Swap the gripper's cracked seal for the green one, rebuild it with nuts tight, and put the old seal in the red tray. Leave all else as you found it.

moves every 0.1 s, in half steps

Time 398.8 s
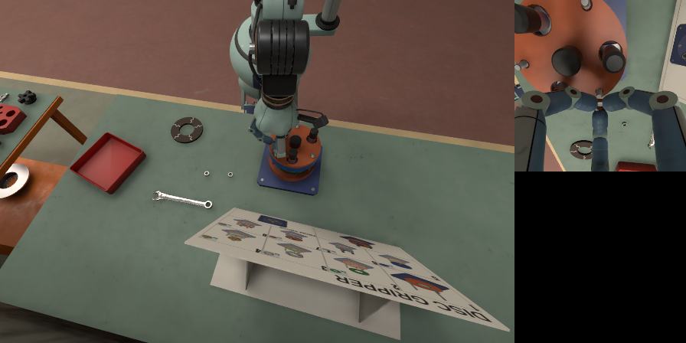C561 R509621329500600499424499435008t500488631i510506632m490506631e511514405

R500510500
R500512500
R500510500
R500510500
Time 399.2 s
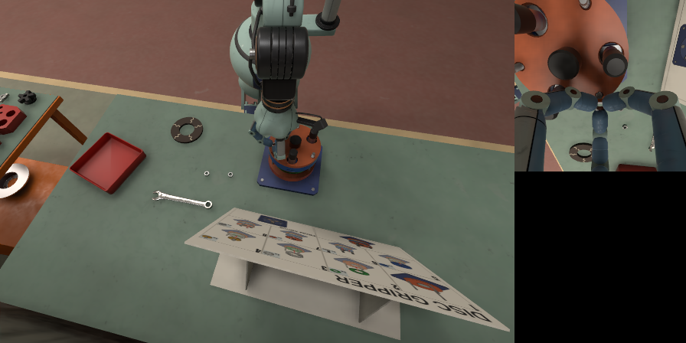C561 R509623329500600499424499435008t500488631i510506632m490506631e511515404

R500512500
R500512500
R500510500
R498508499
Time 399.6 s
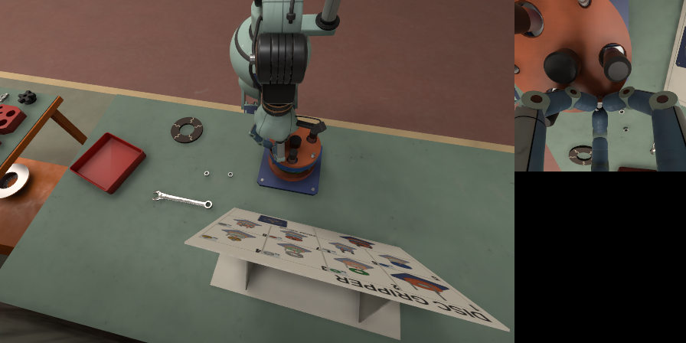C561 R509625329500600499424499435008t500488631i510506631m489506631e511515403

hold
R500500500
hold
Rt500505497i493496495m507496495
Rt500502499i498499498m502499498
Rt500499500i501500500m499500500
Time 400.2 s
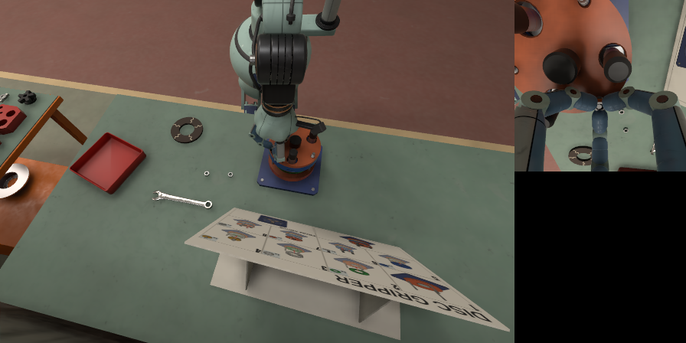C561 R509625329500600499424499435008t500488632i510505631m489505631e511516403

Rt500497500i503502500m497502500
Rt500497500
hold
hold
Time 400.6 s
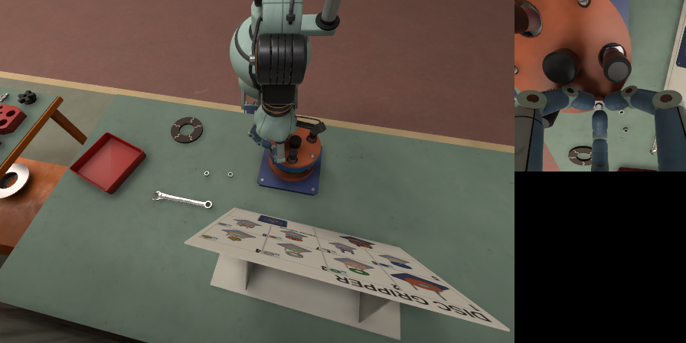C561 R509625329500600499424499435015t500484632i513507632m487507632e511516403

Ri501501501m499501501
Rt500499501i501501501
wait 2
R500482500
R498464499t500496500i504502500m496502500
R496448499
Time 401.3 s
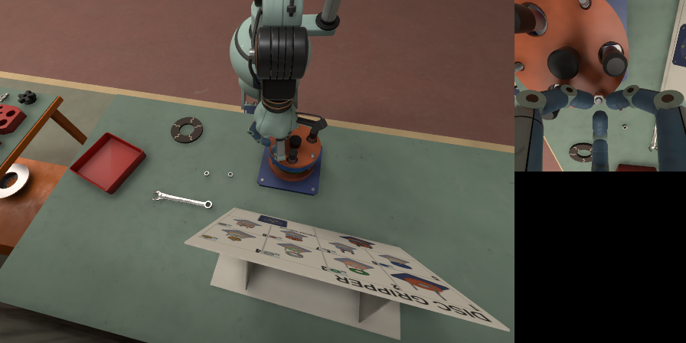C561 R509622329500600499424499435018t500483633i514508632m485508632e511514404

R487440500
R457450497502502501500
R422466494502504501500
R397484492500506500500
